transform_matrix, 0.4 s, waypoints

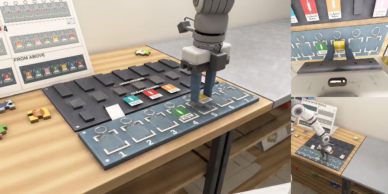R 506 -77 28, 0 -2 -100, 36 -93 2, 34. Camera 0 197 317, 85 -23 -47, -24 -97 2
matrix: 0.931 0.364 0.004 0.506 0.364 -0.931 -0.015 -0.077 -0.002 0.016 -1.000 0.028; gripper: 0.034

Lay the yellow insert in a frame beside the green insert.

matrix: 0.931 0.364 0.001 0.497 0.364 -0.931 -0.015 -0.075 -0.005 0.014 -1.000 0.021; gripper: 0.033
